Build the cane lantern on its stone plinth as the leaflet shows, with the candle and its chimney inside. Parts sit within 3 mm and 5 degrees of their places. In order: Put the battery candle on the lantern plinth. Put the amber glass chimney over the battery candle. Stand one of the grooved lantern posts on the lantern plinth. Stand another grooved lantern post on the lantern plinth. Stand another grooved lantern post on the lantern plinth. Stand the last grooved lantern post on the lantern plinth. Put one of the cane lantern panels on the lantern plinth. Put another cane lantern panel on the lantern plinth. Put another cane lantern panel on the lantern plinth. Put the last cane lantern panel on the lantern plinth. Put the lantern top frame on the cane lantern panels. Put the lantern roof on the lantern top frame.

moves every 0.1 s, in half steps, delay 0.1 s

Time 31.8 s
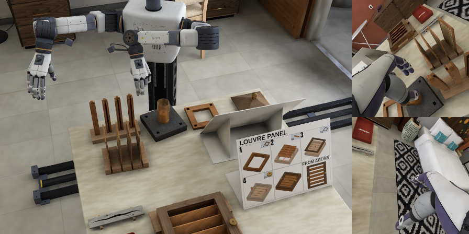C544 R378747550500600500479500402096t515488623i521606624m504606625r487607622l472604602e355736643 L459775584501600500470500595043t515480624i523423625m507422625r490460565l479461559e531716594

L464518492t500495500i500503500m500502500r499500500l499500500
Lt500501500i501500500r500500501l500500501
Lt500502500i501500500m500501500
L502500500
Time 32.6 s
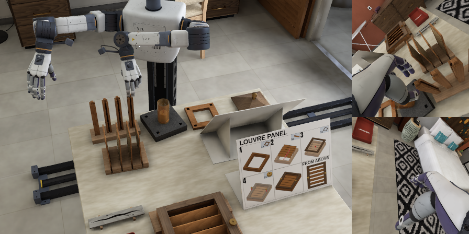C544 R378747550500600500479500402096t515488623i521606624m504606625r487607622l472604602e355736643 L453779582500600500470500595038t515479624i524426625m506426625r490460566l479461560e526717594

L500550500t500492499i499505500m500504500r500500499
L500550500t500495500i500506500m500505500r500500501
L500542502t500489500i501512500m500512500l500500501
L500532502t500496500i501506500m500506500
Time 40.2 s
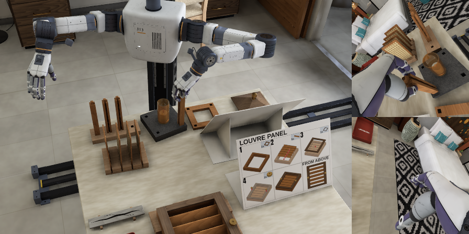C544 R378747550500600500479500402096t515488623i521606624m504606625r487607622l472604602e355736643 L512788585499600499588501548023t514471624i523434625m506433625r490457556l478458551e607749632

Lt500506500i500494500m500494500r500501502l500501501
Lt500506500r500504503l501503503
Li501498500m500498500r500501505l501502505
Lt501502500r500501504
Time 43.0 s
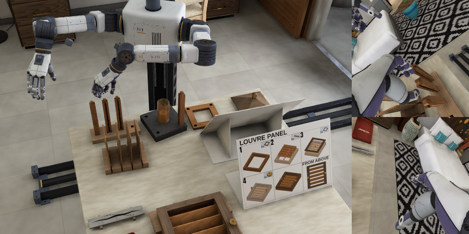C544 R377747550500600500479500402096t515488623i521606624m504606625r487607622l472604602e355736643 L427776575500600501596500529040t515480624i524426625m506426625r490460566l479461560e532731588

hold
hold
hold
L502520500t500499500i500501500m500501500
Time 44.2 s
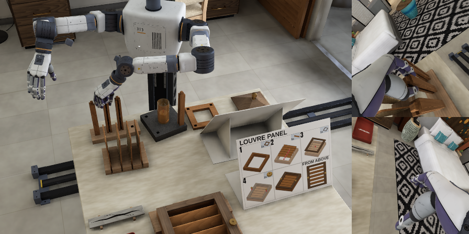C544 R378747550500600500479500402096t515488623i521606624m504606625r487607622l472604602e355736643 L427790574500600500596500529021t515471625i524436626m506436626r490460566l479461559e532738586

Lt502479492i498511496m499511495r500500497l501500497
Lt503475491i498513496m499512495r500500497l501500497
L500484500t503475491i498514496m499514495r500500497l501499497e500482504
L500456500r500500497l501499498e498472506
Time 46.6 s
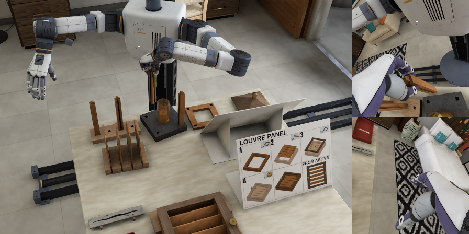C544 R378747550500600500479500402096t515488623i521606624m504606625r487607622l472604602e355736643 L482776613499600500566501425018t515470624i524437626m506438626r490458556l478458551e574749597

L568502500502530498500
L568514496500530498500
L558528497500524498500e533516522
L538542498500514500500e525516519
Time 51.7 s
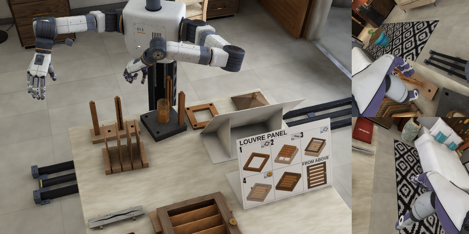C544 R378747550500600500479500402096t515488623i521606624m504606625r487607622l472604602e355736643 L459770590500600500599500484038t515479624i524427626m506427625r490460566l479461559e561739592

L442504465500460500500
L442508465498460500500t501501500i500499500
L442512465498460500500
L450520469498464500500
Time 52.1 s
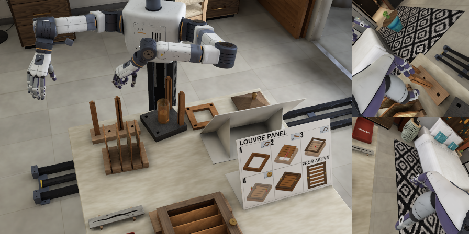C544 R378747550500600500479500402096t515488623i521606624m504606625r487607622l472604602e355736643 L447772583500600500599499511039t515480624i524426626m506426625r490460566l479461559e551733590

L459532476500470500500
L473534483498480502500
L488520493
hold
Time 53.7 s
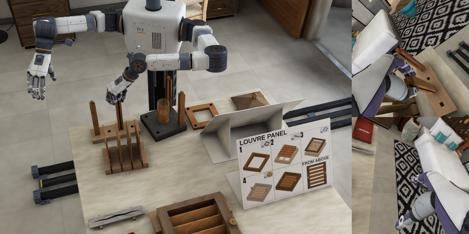C544 R378747550500600500479500402096t515488623i521606624m504606625r487607622l472604602e355736643 L440790578500600500596500529021t515472625i524437626m506437625r490460566l479461559e546738588

Lt502479493i498508497m499507496r500500497
Lt502476492i498512497m499511496r500500497l501500497
Li498513496r500500497
L500484500m500511496r500500497l501499497
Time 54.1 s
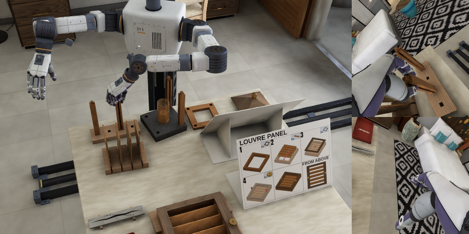C544 R378747550500600500479500402096t515488623i521606624m504606625r487607622l472604602e355736643 L440790578500600500596500529018t515469624i524436625m506436624r490460563l479461557e546738588

L500456500r500500497
L516438509500496500500r500500497l500500498
L542440528500492500500r500500497l500500498e541460520
L564456543500488500500
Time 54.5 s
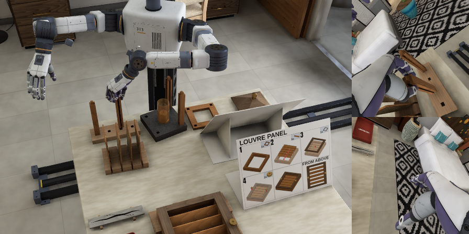C544 R377747550500600500479500402096t515488623i521606624m504606625r487607622l472604602e355736643 L442782580500600500595500531018t515470624i523437625m506437625r490460560l479460554e549733590

L573470548500486500500
L573484546500486500500r499499498l500499499
L568490544500488500500
L566500543500488500500
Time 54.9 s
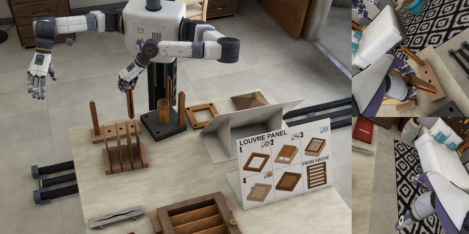C544 R378747550500600500479500402096t515488623i521606624m504606625r487607622l472604602e355736643 L456777589499600499592501539018t515470624i523437625m506437625r490459557l479460552e563730595

L566508545500488500500r500499499l500499499
L556522537500490500500
L537536524e533510516
L517536511502498500500r500498499
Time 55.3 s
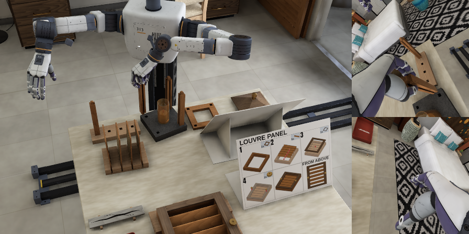C544 R378747550500600500479500402096t515488623i521606624m504606625r487607622l472604602e355736643 L468779597499600499589502546018t515470624i523437625m506437625r490458556l478459551e574731600

hold
hold
L500500500500500498500
hold
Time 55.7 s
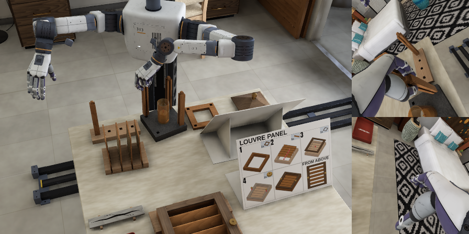C544 R377747550500600500479500402096t515488623i521606624m504606625r487607622l472604602e355736643 L469783597499600500588501547018t515470624i523437625m506437625r490457556l478458551e574732600

hold
hold
L500504500
L500508500
L500512500
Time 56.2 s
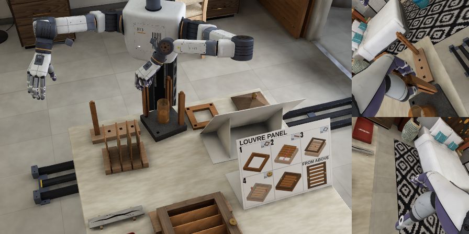C544 R378747550500600500479500402096t515488623i521606624m504606625r487607622l472604602e355736643 L469784597499600499588501547018t515470624i523437625m506437625r490457556l478458551e574732600

L500512500
L500512500
L500512500
L500512500
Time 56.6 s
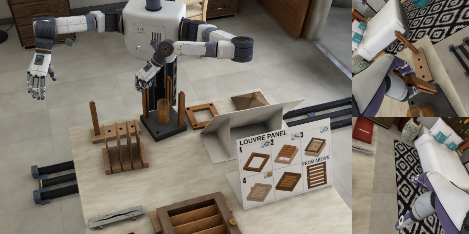C544 R378747550500600500479500402096t515488623i521606624m504606625r487607622l472604602e355736643 L469786597499600499589501547018t515470624i523437625m506437625r490457556l478458551e574734600

L500510500
hold
hold
hold
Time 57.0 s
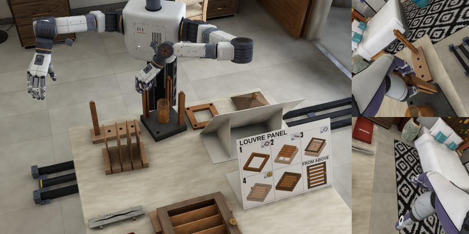C544 R378747550500600500479500402096t515488623i521606624m504606625r487607622l472604602e355736643 L469788597499600499588501547019t515470624i524436625m506437625r490457556l478458551e574734599

Lt502484495i499508497m500507497
Lt500495499i500502499m500502499
Lt500501500i500499500m500499500
Lt500503500i500497500m500497500
Lt500505500i500495500m500495500
Lt500506500i500494500m500494500r500501502l501502503
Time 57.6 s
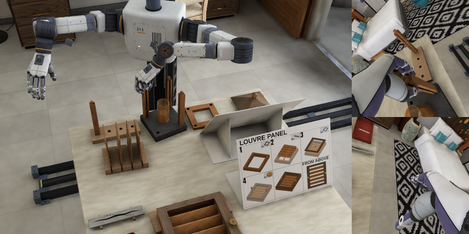C544 R378747550500600500479500402096t515488623i521606624m504606625r487607622l472604602e355736643 L469788597499600499588501547025t515473624i524433625m507433625r490457556l478458551e574734599

Lr500502506l500502505
Lr500502504l500501504
Lr500501506l500500502
L500498500r500501505l501500502
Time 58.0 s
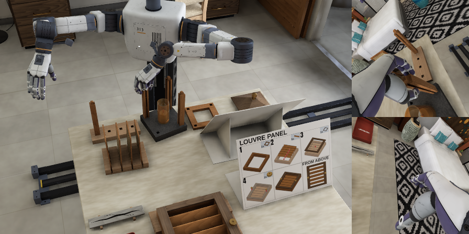C544 R378747550500600500479500402096t515488623i521606624m504606625r487607622l472604602e355736643 L469788597499600499588501547034t515478624i524429625m506429625r490459563l478460556e574734599

L500490500
L500464500l500500502
L498440498r500500501l500500502
L490428495
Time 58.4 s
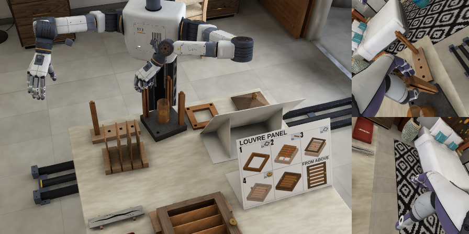C544 R378747550500600500479500402096t515488623i521606624m504606625r487607622l472604602e355736643 L469782597499600499588501547034t515478624i524429625m506429625r490460565l478460558e574732600

L475432489500502500500m500499500e476464499
L451450477500504500500l500500501e453466486
L428466464500506500500t500501500i500499500
L412480457500508500500
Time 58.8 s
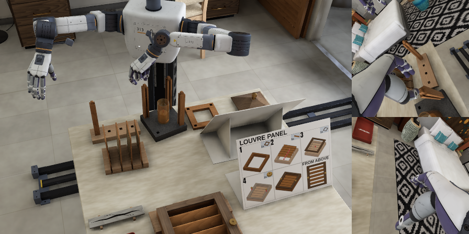C544 R378747550500600500479500402096t515488623i521606624m504606625r487607622l472604602e355736643 L461771593499600499590501545035t515478624i524429625m507428625r490460566l478461559e566725598

L407484453500508500500i500499500m500499500
L403488451500508500500i500499500
L403490451500510500500t500501500i500499500m500499500e405498475
L401494453500510500500
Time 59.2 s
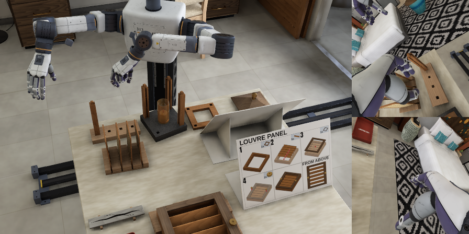C544 R378747550500600500479500402096t515488623i521606624m504606625r487607622l472604602e355736643 L439768583500600500593500538037t515479624i524427625m507427625r490460566l478461559e547725592

L405496453498508502500t500502500i500499500m500499500
L408502455498508502500
L416508456498508500500
L424520460500506500500
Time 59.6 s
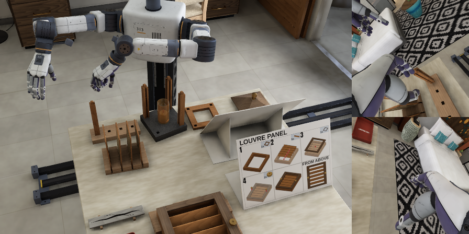C544 R378747550500600500479500402096t515488623i521606624m504606625r487607622l472604602e355736643 L421768574501600500595499533039t515480624i524426625m507426625r490460566l478461559e528728589

L434530467500504500500
L455544476500504502500e456524498
L475548487
L492534494
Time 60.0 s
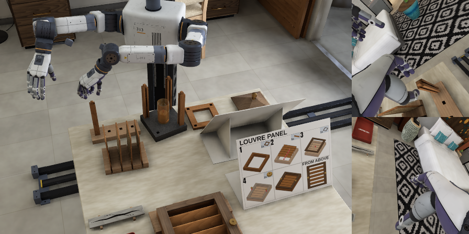C544 R377747550500600500479500402096t515488623i521606624m504606625r487607622l472604602e355736643 L413776570500600501595499530040t515480624i524426625m507426625r490460566l478461559e518733589

L498512498498500500500
hold
hold
L500520500t500499500
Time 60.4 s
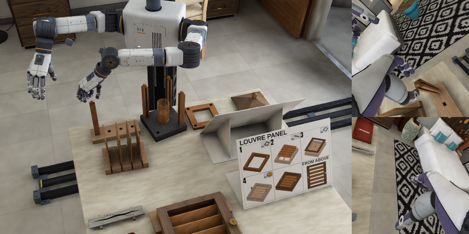C544 R378747550500600500479500402096t515488623i521606624m504606625r487607622l472604602e355736643 L413777570500600500595500530039t515480624i524426625m507426625r490460566l478461559e517733589

L502540498t501494500i500503500m500503500r500500499l501500499
L502552498t501496500i500502500m500502500r499500500l501500500
L500550500t501489498i499505499m500505499r500500498l501500498
L500544502t500493500i500509500m500509500r500500501l500500501
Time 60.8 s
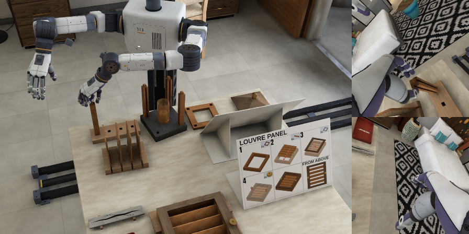C544 R378747550500600500479500402096t515488623i521606624m504606625r487607622l472604602e355736643 L413786570500600500595500530031t516475624i524429625m507429625r490460565l479461559e518738588

L500532500t499492501i500511501m500511501
L500518500t499497502i500507501m500506501r500500501
L500508500t501494498i499500499m499500499r500500499l500500499
Lt503482493i499502497m499503496r500500497l500500497
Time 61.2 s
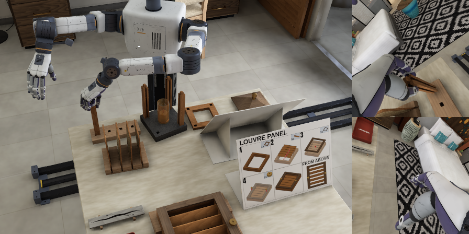C544 R378747550500600500479500402096t515488623i521606624m504606625r487607622l472604602e355736643 L413790570500600500595500530021t515471625i524436626m506436626r490460566l479461559e518740587

Lt503477490i499506496m499507495l501500497
Lt502481493i499509497r500500497l501499497
L502484500t502480493i498514496m500513496r500500497
L502454500r500500497l500500498e500476504
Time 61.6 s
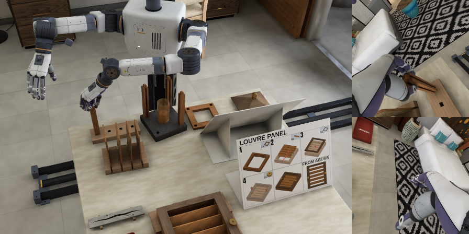C544 R378747550500600500479500402096t515488623i521606624m504606625r487607622l472604602e355736643 L413790570500600500595500530018t516467623i523434625m506435624r490460562l479460556e518740587

L520440501500498500500m500512496r500500497l500500498e520464505
L550446501500496500500t502478492i499512497r500500497l500500498e552464503
L582464502500494500500e582478500
L600476499500494502500i499511497r500499498l500499498e600482503
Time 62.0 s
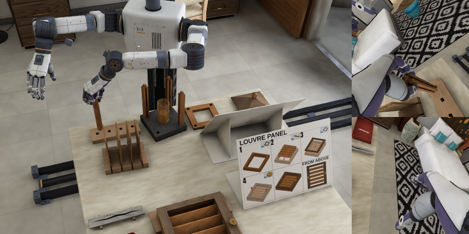C544 R377747550500600500479500402096t515488623i521606624m504606625r487607622l472604602e355736643 L422780570500600500595500533018t516468624i523435625m507436625r490460559l479460553e527734588

L608486500500494500500
L610490500500494500500
L612490502500492500500r500499499l500499499
L614492502502492500500
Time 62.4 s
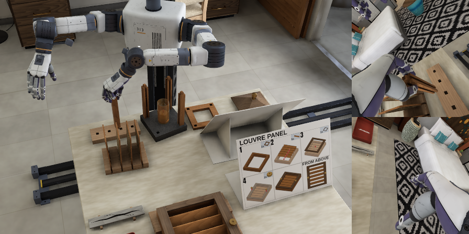C544 R377747550500600500479500402096t515488623i521606624m504606625r487607622l472604602e355736643 L443777570499600499593501537018t516468624i523435625m507436625r490459557l478459552e549733590

L614494500502492500500e606504533
L612496500502494500500r499499499e598506537
L606498500500494500500e594510541
L598502501500494498500e586516542
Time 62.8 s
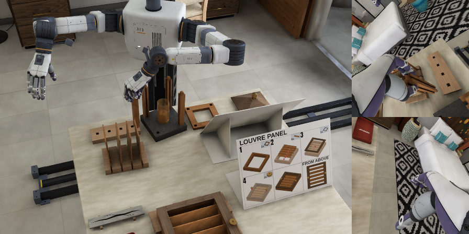C544 R378747550500600500479500402096t515488623i521606624m504606625r487607622l472604602e355736643 L466776570498600499591502542018t516468624i523435625m507436625r490458556l478458551e569734597

L590506501500494498500e576518542
L582512502e568518542
L564522501502496500500
L542536500
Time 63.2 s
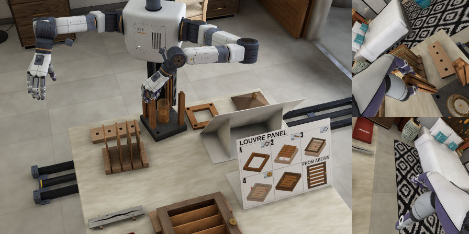C544 R378747550500600500479500402096t515488623i521606624m504606625r487607622l472604602e355736643 L482779570499600499589502545018t516468624i523435625m507436625r490458556l478458551e583738605

L520534499500498500500
L506520500
hold
hold
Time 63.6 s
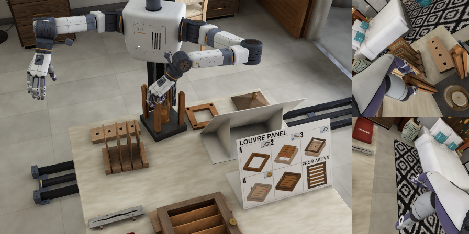C544 R378747550500600500479500402096t515488623i521606624m504606625r487607622l472604602e355736643 L485783570499600499589502545018t516468624i523435625m507436625r490458556l478458551e586741606

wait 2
L500500500
L500504500
L500508502
L500512500
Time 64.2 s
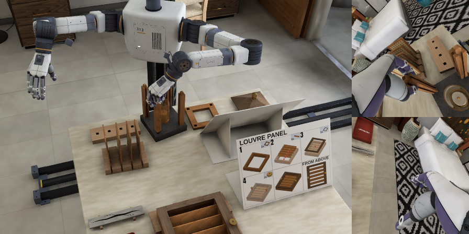C544 R378747550500600500479500402096t515488623i521606624m504606625r487607622l472604602e355736643 L485784570499600499589501545018t516468624i523435625m507436625r490458556l478458551e585741606

L500512500
L500512500
L500512500
L500512500
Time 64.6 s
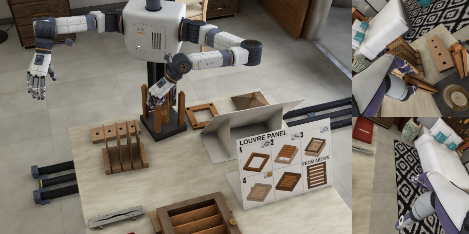C544 R378747550500600500479500402096t515488623i521606624m504606625r487607622l472604602e355736643 L485786570499600499589502545018t516468624i523435625m507436625r490458556l478458551e586742606

L500510500
hold
hold
hold
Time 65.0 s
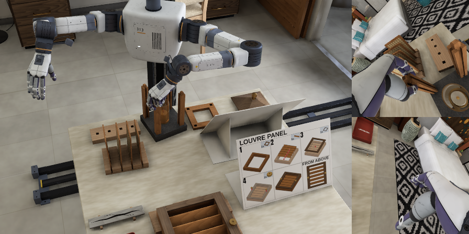C544 R378747550500600500479500402096t515488623i521606624m504606625r487607622l472604602e355736643 L485788570499600499589501545018t516468624i523435625m507436625r490458556l478458551e586743606

Lt501483494i499508498m499508497r500499500
Lt500494498i500503499m500503499
Lt500501500i500499500m500499500r500501500
Lt500503500i500497500m500497500r500501500
Lt500504500i500495500m500495500
Lt500507500i500494500m500494500r500500503l501502502
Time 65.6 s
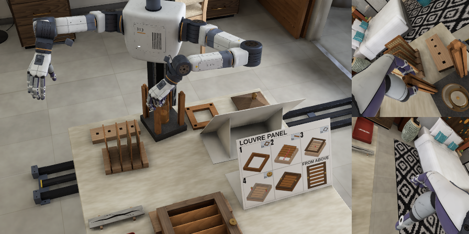C544 R378747550500600500479500402096t515488623i521606624m504606625r487607622l472604602e355736643 L485788570499600499589502545025t516472624i524432625m506432625r490458556l478458551e586743606

Li500497500m500496500r500501504l500501503
Lr500501507l500501504
Ll500501503
L500498500r500500504l501502504
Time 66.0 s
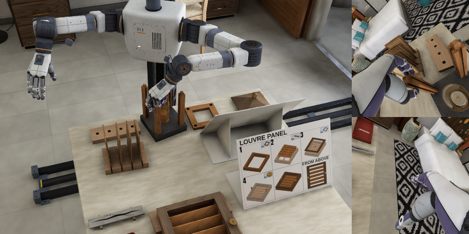C544 R378747550500600500479500402096t515488623i521606624m504606625r487607622l472604602e355736643 L485788570499600499589502545034t515477624i524429625m506428625r490460562l478459555e586743606

L500492500r500500502
L500468500r500500502l501501503
L500444500l500500502
L496432492500502500500t500496500i500502500m500502500l500500501
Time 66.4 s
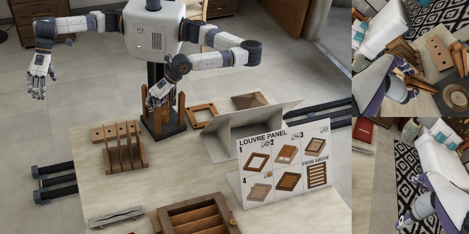C544 R378747550500600500479500402096t515488623i521606624m504606625r487607622l472604602e355736643 L485784570499600499589502545034t515477624i524429625m506428625r490460565l479461559e585741606

L487436481500504500500t500497500i500503500m500503500e477470489
L472460457500508500500t500494499m500503499
L457482434498512502500t499498500i500503500m500503500
L452504428498514502500t500496500m500503500
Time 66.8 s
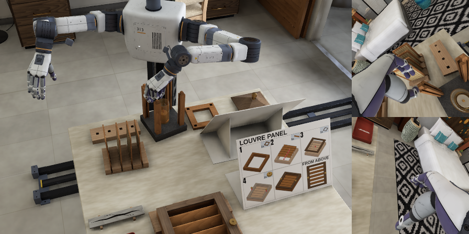C544 R378747550500600500479500402096t515488623i521606624m504606625r487607622l472604602e355736643 L481773565498600499591502542027t516473623i524432625m506431624r490460566l479461559e579737602

L454512430500514502500t500500501i500503500m500503501
L459518436500514502500t500502501i500501500m500500501
L457520434498514504500t500495499i500504499m500503499r500500499l500499499e442514467
L457528434498514504500t500497500i500503500m500503500r500501500l501500500
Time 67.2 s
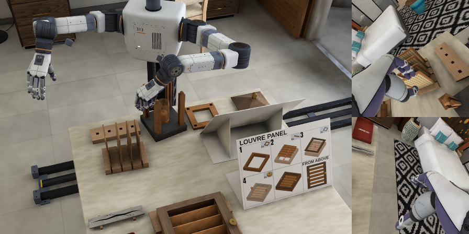C544 R378747550500600500479500402096t515488623i521606624m504606625r487607622l472604602e355736643 L472776551497600500595503533024t515473624i524434625m506434626r490460566l479461559e567740594

L459534438498512502500t500495499i500502500m500504499r500500499
L469542452498508502500t500499501i500501501m500502501r500500501l500500501
L480546469498506502500t500494499i500503499m500503499r500500499l500499500
L491532486t500501501i500501500m500500501r500500501l500500501
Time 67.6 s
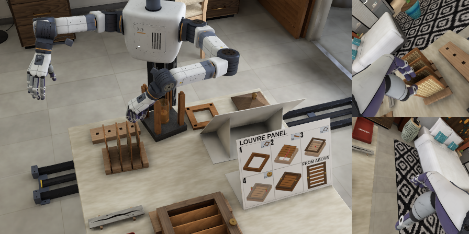C544 R377747550500600500479500402096t515488623i521606624m504606625r487607622l472604602e355736643 L464783540495600499597505525016t515468624i524437625m506438625r490460566l479461559e557746589

L498512496
hold
hold
Lm500500499l500500499
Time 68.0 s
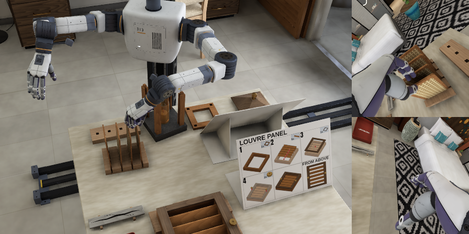C544 R378747550500600500479500402096t515488623i521606624m504606625r487607622l472604602e355736643 L464786539495600499597505524016t515469625i524438625m506438626r490460566l479461560e557747589

L500512500t500499500
L502532500
L502544500t500495500i500504500m500504500
L502542500t500495500e506512502
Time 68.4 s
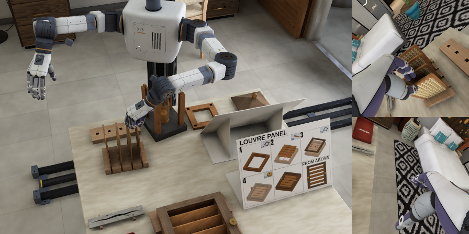C544 R378747550500600500479500402096t515488623i521606624m504606625r487607622l472604602e355736643 L464791539495600499597505524014t515467625i524439625m506438625r490460566l479461559e557749589

L500528500t500495500i500505500m500504500
L500514500t500495500i500505500m500505500
L500504500t500495500i500505500
Lt500495500i500505500m500505500
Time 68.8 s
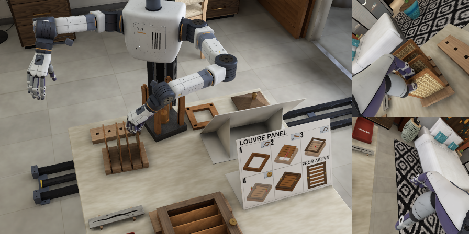C544 R378747550500600500479500402096t515488623i521606624m504606625r487607622l472604602e355736643 L464794539495600499597505524004t515462625i524444626m506444625r490460566l479461559e557750589

Lt500496498i499502499m500501499
Lt501489496i499504498m499504498r500500498l500499499
Lt501483493i498507497m499506496r500500497l501500497
L500496500t502482493i498508497m499508496r500500497l501499497
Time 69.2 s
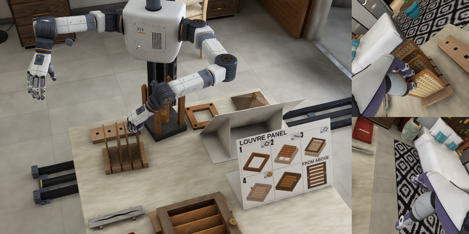C544 R378747550500600500479500402096t515488623i521606624m504606625r487607622l472604602e355736643 L464794539495600499597505524001t515461624i524445625m506444625r490460565l478461559e557750589

L500472500i498509496r500500497
L500444500r500500497l501500498
L500424502r500500497l500500498
L500420506i498508497r500500497l500500498
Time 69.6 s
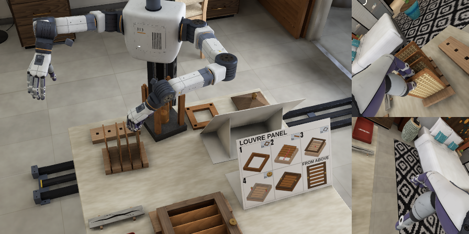C544 R378747550500600500479500402096t515488623i521606624m504606625r487607622l472604602e355736643 L464788539495600499597506524000t515460624i524445625m506445625r490460562l479460555e557747589

L503416514500498500500e500456506
L505418522500496500500r500499497l500499498e507452510
L510418532500494500500
L512418539500492500500
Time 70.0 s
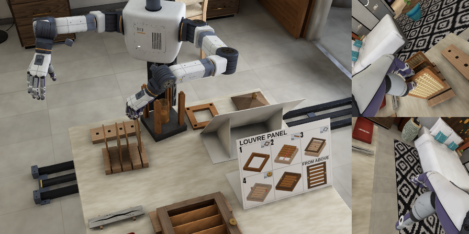C544 R378747550500600500479500402096t515488623i521606624m504606625r487607622l472604602e355736643 L465771542495600499596506526000t515460624i523445625m506445625r490459558l479460553e559738591

L515420549500492500500i499509497r500499498l500499498
L517420559500490500500
L520422569500488502500e538456530
L520424575500488502500t501484494r499498499e538454534
